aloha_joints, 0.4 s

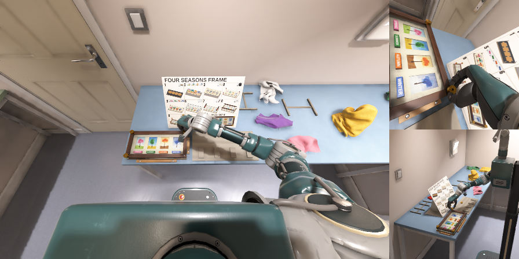R joints 35 29 -68 105 28 -57 24, 455 53 845, 1 0 -100, 70 71 1, 17, tips 15 31 124, 23 63 125, 7 64 125, -10 43 56, -22 42 51. Torso joints 793. Base. Head 0 62. Camera 118 -3 1496, 47 0 -88, 0 -100 0
[0.606, 0.510, -1.190, 1.826, 0.483, -0.990, 0.421, 0.18, 0.015, 0.031, 0.124, 0.023, 0.063, 0.125, 0.007, 0.064, 0.125, -0.010, 0.043, 0.056, -0.022, 0.042, 0.051, 0.793, 0.000, 0.000, 0.000, 0.001, 1.081]

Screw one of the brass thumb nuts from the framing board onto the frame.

[0.596, 0.506, -1.194, 1.804, 0.476, -0.967, 0.415, 0.03, 0.016, 0.042, 0.121, 0.023, 0.058, 0.124, 0.006, 0.059, 0.123, -0.010, 0.043, 0.056, -0.022, 0.042, 0.051, 0.793, 0.000, 0.000, 0.000, 0.000, 1.081]
